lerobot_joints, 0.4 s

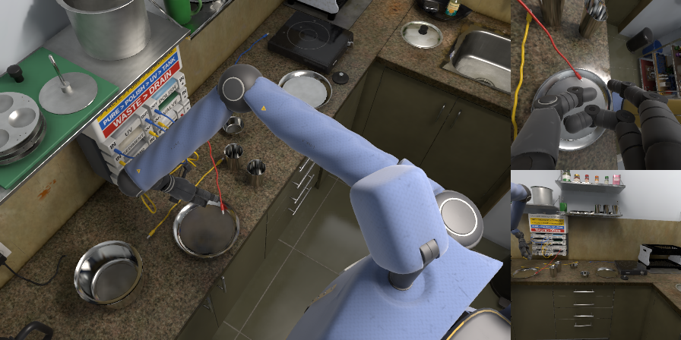R joints 103 -9 -136 79 -84 33 -32, 714 -24 164, -27 -54 -80, -91 -13 40, 0, tips 0 -10 169, 15 28 178, -15 -25 119. Torso joints 858. Base. Camera 35 366 1502, 41 -37 -83, -67 -74 0
{"j1.pos": 102.8, "j2.pos": -9.0, "j3.pos": -136.0, "j4.pos": 78.7, "j5.pos": -83.8, "j6.pos": 33.0, "j7.pos": -31.6, "grip.pos": 0, "thumb_x.pos": 0.0, "thumb_y.pos": -9.7, "thumb_z.pos": 169.4, "index_x.pos": 15.2, "index_y.pos": 28.5, "index_z.pos": 177.8, "middle_x.pos": -15.2, "middle_y.pos": -25.0, "middle_z.pos": 119.3, "t1.pos": 858.0, "forward.pos": 0.0, "left.pos": 0.0, "turn_left.pos": 0.0}

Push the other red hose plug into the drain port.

{"j1.pos": 103.0, "j2.pos": -9.0, "j3.pos": -135.7, "j4.pos": 79.2, "j5.pos": -83.8, "j6.pos": 32.9, "j7.pos": -31.1, "grip.pos": 0, "thumb_x.pos": 0.0, "thumb_y.pos": -9.7, "thumb_z.pos": 169.4, "index_x.pos": 15.2, "index_y.pos": 28.8, "index_z.pos": 177.8, "middle_x.pos": -15.2, "middle_y.pos": -25.0, "middle_z.pos": 119.2, "t1.pos": 858.0, "forward.pos": 25.9, "left.pos": -15.6, "turn_left.pos": -0.1}
